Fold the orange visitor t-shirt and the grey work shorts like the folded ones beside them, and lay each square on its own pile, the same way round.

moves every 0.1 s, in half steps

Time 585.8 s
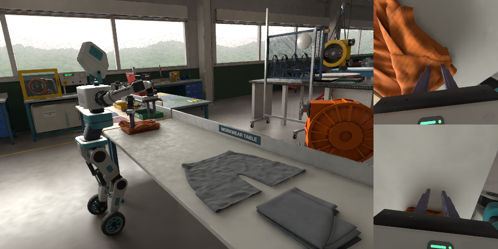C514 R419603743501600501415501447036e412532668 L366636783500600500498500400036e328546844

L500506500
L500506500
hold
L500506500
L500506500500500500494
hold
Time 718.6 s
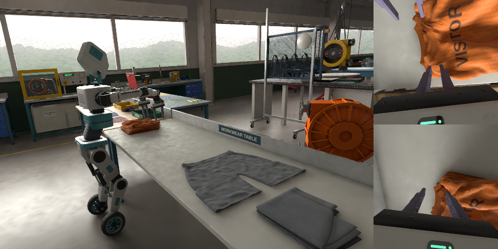C514 R425627825502598517416511448074e406551741 L389627855514598489416506446036e304556862

R492440492496500501500e498460500 L493442494503502505500
R486442489494500501507 L491444494505500505514
R479444483494500501500 L486446491505500505500
R474446480491500502508 L482448490504500507515
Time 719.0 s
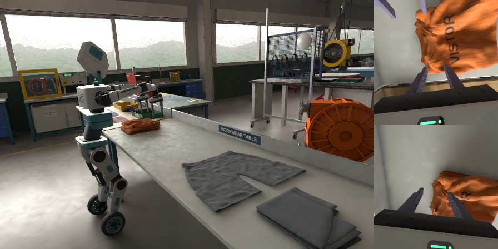C514 R421614822502599513415509447089e406542740 L386614853511599492416505447064e304550862

R469446476491500502500 L480450489504500507500e499466498
R461448472492500500507 L477452486504502507514
R456450467494500501500 L473454483504502507500
R450454466493500503507 L470456481504500507514
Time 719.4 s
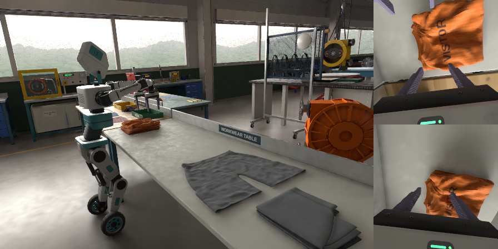C514 R412603816502600508415506447103e406534736 L381604850505600496415502447093e303543862

R447458463491500502500 L468460480504500507500
R446460461491500502505 L466466480504500507509
R449468463493500503500 L469472483503500505500
R458476470494500501500 L475478484503500505503
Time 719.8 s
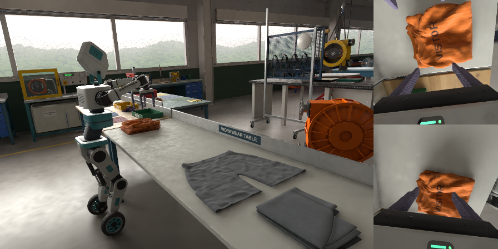C514 R401595807501600503415502447108e407527731 L374597845502600499415501447110e300539862

R470484481e496480493 L482486488
R480492487498500501500e497488495 L490494491
R491498494e499494498 L495498497
hold
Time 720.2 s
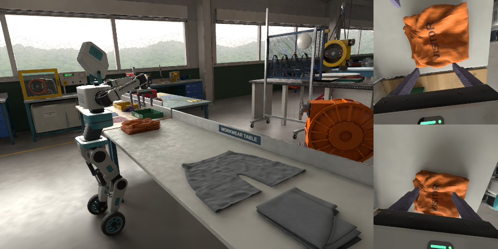C514 R398593805501600501415501447108e406524730 L372595844500600500415500447110e299538862

R500500500
R500500500
B499500500
B493500500
B482500500
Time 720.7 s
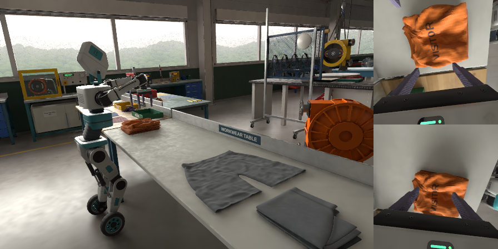C514 R396593804500600501415501447108e405524729 L371596843500600499415500447110e298538862

B468500500
B456500500
B447500499
B441500499
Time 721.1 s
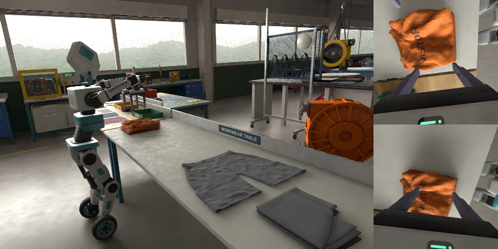C514 R380593792500600501415501447108e391524718 L354595831500600499415500447110e285538851

B438500500
B438500500
B441500500
B447500499
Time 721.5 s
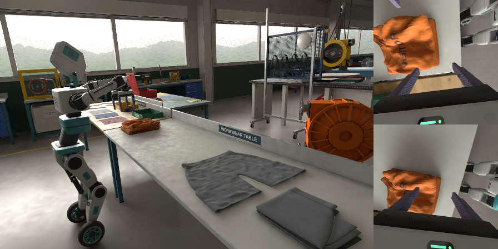C514 R359593775501600501415501447108e370524702 L333595814500600500415500447110e263538835

B455500499
B466500500
B478500500
B491500500
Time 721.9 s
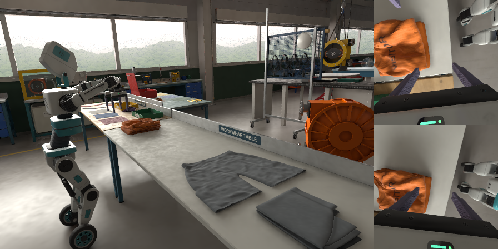C514 R348593767501600501415501447108e357524692 L322595806501600500415500448110e250538825

B499500497
B501500492
B500500485
B500500478
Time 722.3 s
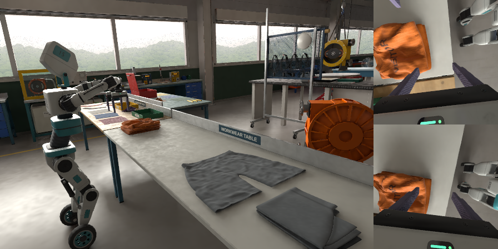C514 R350593764501600501414501450108e356524689 L326595804500600500413500450110e253538825

B500500472
B499500466
R502500499 L502500499 B499500460
B500500455
